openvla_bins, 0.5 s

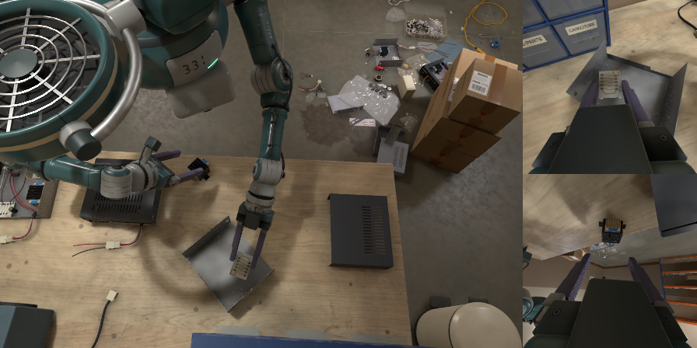R -194 -29 929, 46 -21 86, -77 -58 27, 71. L -43 209 869, -25 94 24, -95 -29 15, 43. Camera 935, -1 -41 -91

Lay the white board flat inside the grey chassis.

128 132 137 128 128 128 227 128 132 137 128 128 128 118
